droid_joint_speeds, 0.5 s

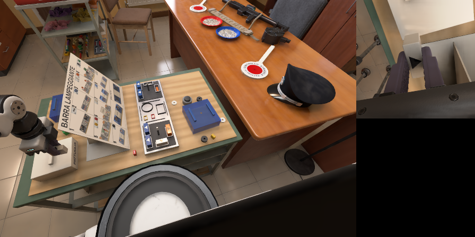R joints -100 95 93 109 89 89 -100, 564 352 156, -5 6 -100, 100 2 -5, 19. Torso joints 614. Base. Camera 239 -18 673, 54 -15 -83, -26 -97 0

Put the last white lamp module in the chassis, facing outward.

[0.41, 0.14, -0.15, -0.51, -0.19, 0.15, 0.10, 1.00, 0.000, 0.000, 0.000, 0.000]
